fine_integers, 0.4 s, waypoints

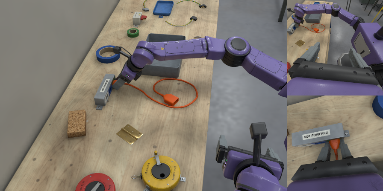R 763 -366 21, 60 -8 -80, -14 -99 0, 34. L 367 137 276, -11 -85 -51, -97 19 -12, 94. Camera 524 555 827, 11 -72 -68, -99 -9 -5
76271,-36635,2117,29341,-2028,9850,3360,36688,13733,27592,13703,-17935,9158,9400

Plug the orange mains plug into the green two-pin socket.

75913,-36409,1917,29211,-1954,10056,3,36990,13709,27495,13718,-17912,9133,9400
